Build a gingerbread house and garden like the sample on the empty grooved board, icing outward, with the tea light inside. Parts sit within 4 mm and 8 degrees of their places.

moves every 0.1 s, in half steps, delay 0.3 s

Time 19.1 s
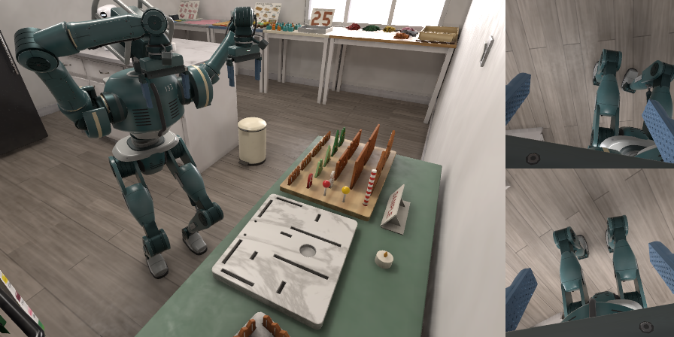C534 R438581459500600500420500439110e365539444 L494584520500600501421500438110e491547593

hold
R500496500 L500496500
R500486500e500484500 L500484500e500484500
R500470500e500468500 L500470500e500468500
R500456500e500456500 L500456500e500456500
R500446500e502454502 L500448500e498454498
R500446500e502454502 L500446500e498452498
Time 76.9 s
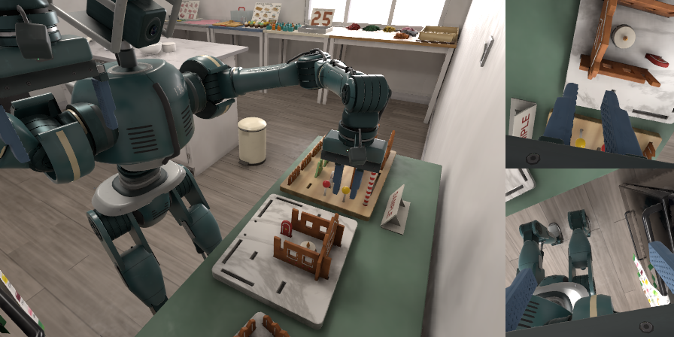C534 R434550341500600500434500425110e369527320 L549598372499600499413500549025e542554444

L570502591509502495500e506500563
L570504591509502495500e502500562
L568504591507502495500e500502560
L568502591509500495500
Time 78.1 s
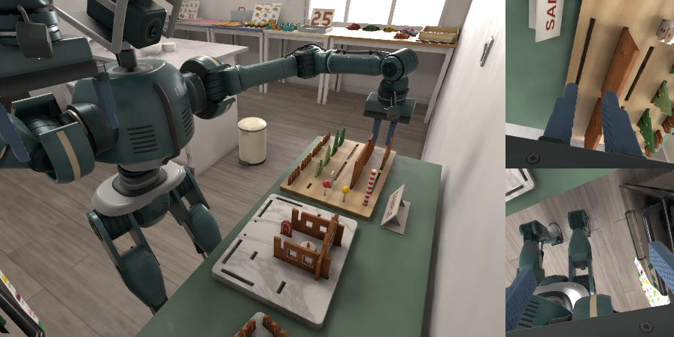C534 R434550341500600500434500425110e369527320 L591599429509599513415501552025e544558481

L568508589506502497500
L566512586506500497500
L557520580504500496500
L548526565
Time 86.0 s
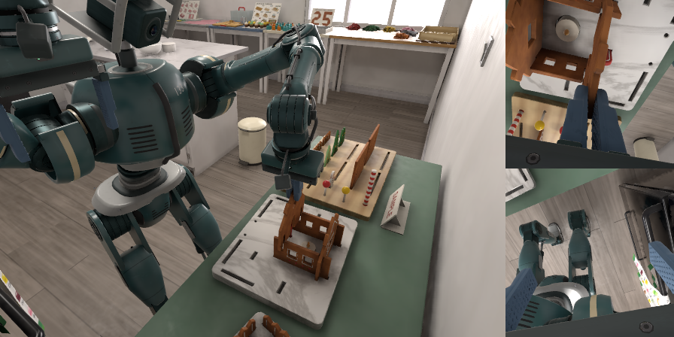C534 R434550341500600500434500425110e369527320 L521602372512597521413500548006e531537432

L500512500
L500512500
L500510500
L500512500
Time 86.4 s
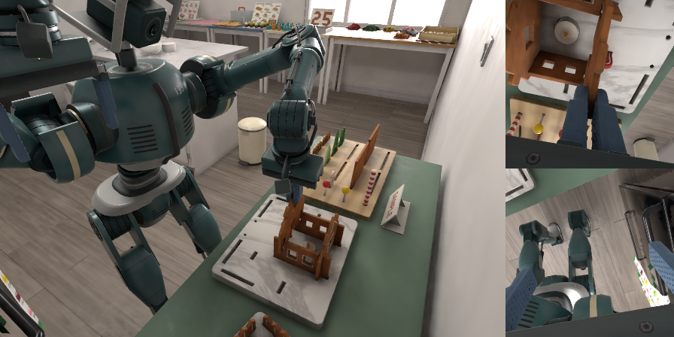C534 R434550341500600500434500425110e369527320 L521604372512597521413500548006e531538432

L500512500
L500512500
L498512500
L498512500
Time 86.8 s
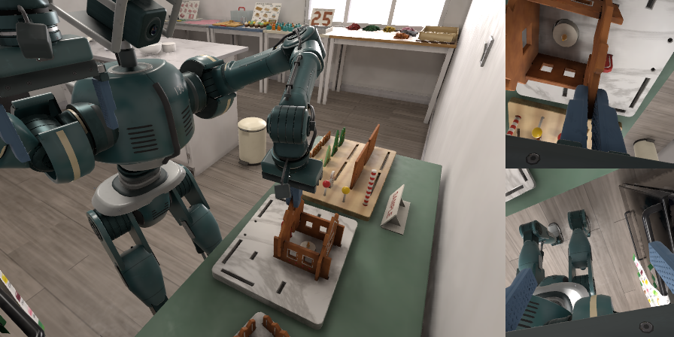C534 R434550341500600500434500425110e369527320 L521607372512597521412500548006e531539432

L500510500
L500510500
L500512500
L500512500
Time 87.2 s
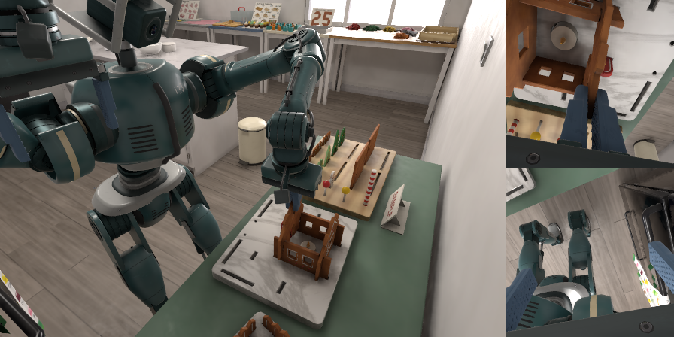C534 R434550341500600500434500425110e369527320 L521609372512597521412500548006e531540431

L500512500
L500510500
hold
hold
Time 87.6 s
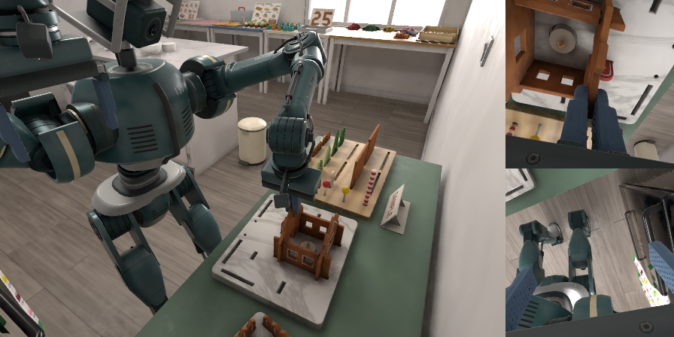C534 R434550341500600500434500425110e369527320 L521612372512597521412500548006e532541431

L500500500500500502510
hold
hold
hold
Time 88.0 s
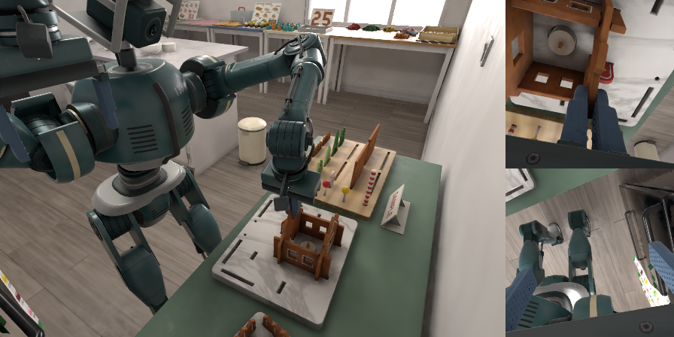C534 R434550341500600500434500425110e369527320 L521613372512597521412500548006e532542430

hold
hold
L498482496500500498508
L497462494e488478499
L504442498e489470509
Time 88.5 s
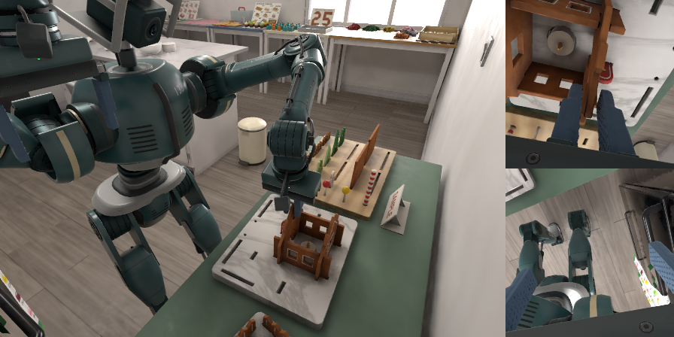C534 R434550341500600500434500425110e369527320 L521613372511597521413499548016e532542431

L519438514e500472526
L544452542498500502500e519480556
L566472568498500504500e532490583
L577490583496502504500e537502600
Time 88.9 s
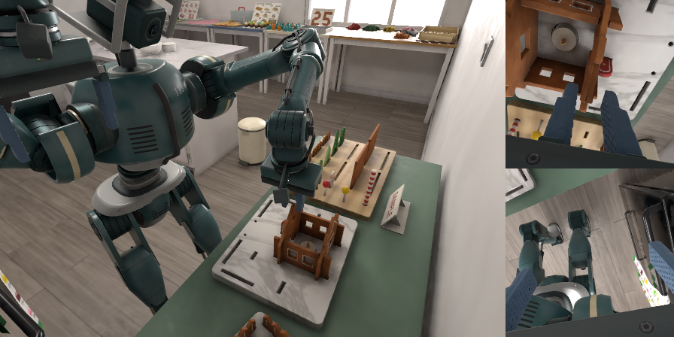C534 R434550341500600500434500425110e369527320 L521606372512597521413500549024e531539431

L579498584493502505500e534510606
L579504584491502505500e528516607
L579506584491502505500
L577508583491502505500
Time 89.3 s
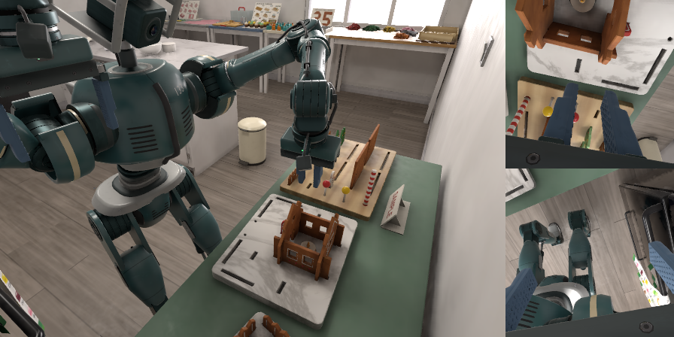C534 R434550341500600500434500425110e369527320 L533599384510598519413500549024e536536447

L577508583491502505500
L577508583491502505500
L577508583491502507500e496532584
L579510584489502505500e491528577
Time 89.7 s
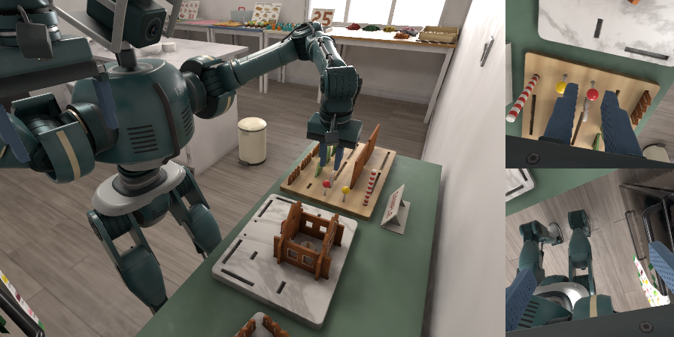C534 R434550341500600500434500425110e369527320 L549600401506599512414500550024e541541469

L577512583489502505500e487528571
L577514583491502505500
L575516581494502503500
L569522575
